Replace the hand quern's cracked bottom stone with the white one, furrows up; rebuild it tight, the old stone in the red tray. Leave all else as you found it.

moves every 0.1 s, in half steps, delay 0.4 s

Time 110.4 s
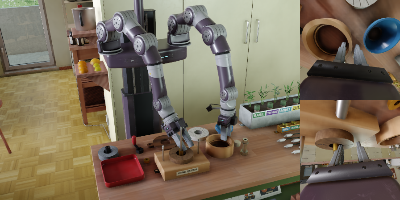C525 R532686520545573449571505570040e490579569 L582695553500600500565500576028e567575580

R496508499
R496508501
R496506501
hold
hold
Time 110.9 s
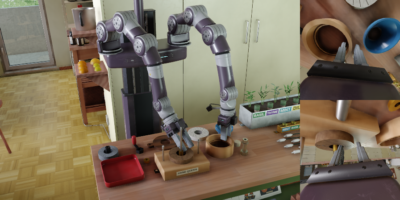C525 R532686520545573448571506570040e490580569 L582694553500600500565501576028e567575580

R496502501502500501460
hold
hold
R497506505
hold
hold
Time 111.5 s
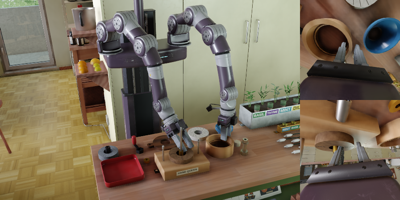C525 R532687520545573448571506570038e490581569 L582695553500600500565500576028e567575580

hold
R497498505 L498486501
R497486505 L498470501499502498500
R499462504 L490448506493510496500
R499436504 L478438515484520492503
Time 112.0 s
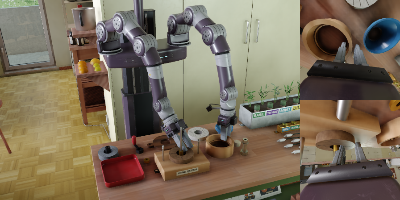C525 R532687519545573448571506570032e489580569 L582694553500600500565500576028e567575580

R499416504498500499500 L459452524476528488500
R499402502 L444476533473534485503
R501396498 L437500537472536482500
R501398496 L435514535472536482500
R499400496 L437518537472536482500e460532519
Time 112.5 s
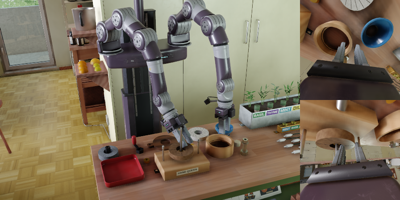C525 R531679520545574449571505570031e489574569 L580684554504600491572503569031e566564582

R497398497e489450510 L437518537470536482504e461542517
R483402495498504499500 L435516537467536483500
R462414494498508499500 L435518537469534484500
R435454487498512499500 L435516537469532484500
R413502484498516499500 L440516534471532486503
